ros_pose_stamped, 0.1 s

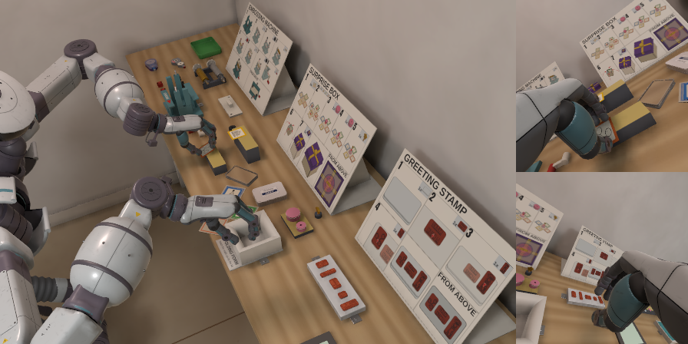R 646 -460 1045, 38 -18 -91, 82 -38 42, 29, tips 20 28 153, 34 76 155, 9 77 156. L 703 115 907, 34 0 -94, -94 0 -34, 32, tips 21 -30 153, 33 -81 155, 9 -84 155. Camera 441 -1375 2011, 21 74 -64, 92 -38 -12
right_pose: {position: {x: 0.6460, y: -0.4600, z: 1.0453}, orientation: {x: 0.822, y: 0.526, z: 0.117, w: 0.182}}
right_gripper: {position: 0.0285}
right_thumb: {thumb_x: 0.0199, thumb_y: 0.0276, thumb_z: 0.1533}
right_index: {index_x: 0.0336, index_y: 0.0759, index_z: 0.1549}
right_middle: {middle_x: 0.0093, middle_y: 0.0771, middle_z: 0.1556}
left_pose: {position: {x: 0.7030, y: 0.1154, z: 0.9075}, orientation: {x: -0.697, y: 0.696, z: -0.121, w: 0.124}}
left_gripper: {position: 0.0318}
left_thumb: {thumb_x: 0.0215, thumb_y: -0.0301, thumb_z: 0.1532}
left_index: {index_x: 0.0334, index_y: -0.0809, index_z: 0.1546}
left_middle: {middle_x: 0.0093, middle_y: -0.0836, middle_z: 0.1551}

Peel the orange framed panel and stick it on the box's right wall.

right_pose: {position: {x: 0.6462, y: -0.4600, z: 1.0452}, orientation: {x: 0.822, y: 0.526, z: 0.117, w: 0.181}}
right_gripper: {position: 0.0284}
right_thumb: {thumb_x: 0.0202, thumb_y: 0.0276, thumb_z: 0.1533}
right_index: {index_x: 0.0343, index_y: 0.0767, index_z: 0.1550}
right_middle: {middle_x: 0.0097, middle_y: 0.0774, middle_z: 0.1559}
left_pose: {position: {x: 0.7029, y: 0.1131, z: 0.9155}, orientation: {x: -0.691, y: 0.702, z: -0.122, w: 0.123}}
left_gripper: {position: 0.0168}
left_thumb: {thumb_x: 0.0214, thumb_y: -0.0330, thumb_z: 0.1532}
left_index: {index_x: 0.0334, index_y: -0.0806, index_z: 0.1545}
left_middle: {middle_x: 0.0092, middle_y: -0.0814, middle_z: 0.1545}
